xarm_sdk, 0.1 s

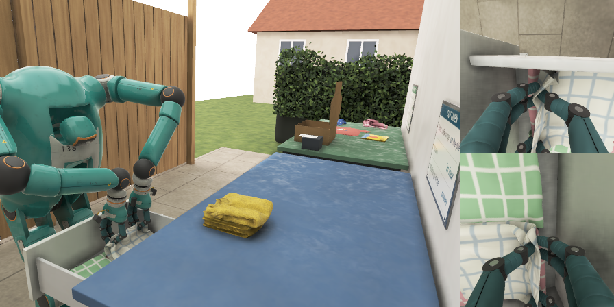R 323 -45 713, -19 0 -98, -98 1 19, 0, tips 0 -11 145, 12 5 146, -12 6 146. L 328 74 713, -17 1 -98, 98 -4 -17, 0, tips 0 8 144, 12 -4 146, -12 -4 145. Base. Camera 1076 -741 1290, -41 88 -26, 90 43 4
right.set_servo_cartesian([323.1, -45.5, 712.6, 169.0, 0.1, -90.8])
right.set_gripper_position(0)
right.move_thumb(0.0, -10.8, 144.7)
right.move_index(11.5, 5.4, 146.0)
right.move_middle(-11.5, 5.8, 146.4)
left.set_servo_cartesian([328.4, 74.2, 713.1, -170.0, -0.4, 87.6])
left.set_gripper_position(0)
left.move_thumb(0.0, 8.2, 144.4)
left.move_index(11.5, -3.7, 146.3)
left.move_middle(-11.5, -4.2, 145.3)
base.move(0.0, 0.0, 0.0)

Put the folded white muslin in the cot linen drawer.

right.set_servo_cartesian([321.9, -46.5, 712.7, 167.5, 0.1, -90.8])
right.set_gripper_position(172)
right.move_thumb(0.0, -22.8, 145.7)
right.move_index(11.5, 22.4, 147.0)
right.move_middle(-11.5, 21.8, 146.4)
left.set_servo_cartesian([326.1, 75.3, 713.1, -168.5, -0.9, 88.1])
left.set_gripper_position(176)
left.move_thumb(0.0, 23.3, 145.4)
left.move_index(11.5, -22.7, 146.3)
left.move_middle(-11.5, -22.2, 146.3)
base.move(0.0, 0.1, 0.0)
